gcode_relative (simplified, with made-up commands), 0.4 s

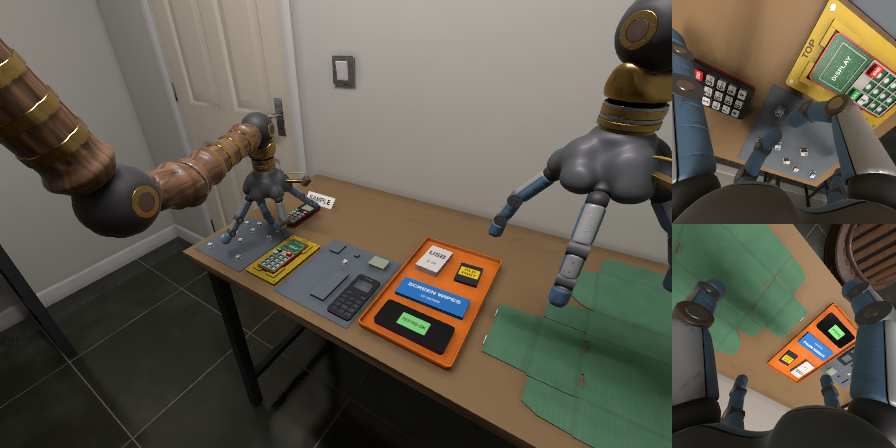R 624 -266 1045, 0 0 -100, 0 100 0, 195, tips 0 -110 179, 109 0 179, 0 109 179, -109 0 179. L 625 426 838, 0 0 -100, -24 -97 0, 17, tips 0 18 163, 144 0 160, 0 -18 163, -144 0 159. Base. Camera 105 -255 1358, 64 55 -53, 63 -78 -5

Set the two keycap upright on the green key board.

T1 G91 G1 X-0.3 Y-0.1 Z0.2
T2 G91 G1 X1.1 Y1.5 Z-0.1 A-0.4 B0.6 C1.6 S16.6
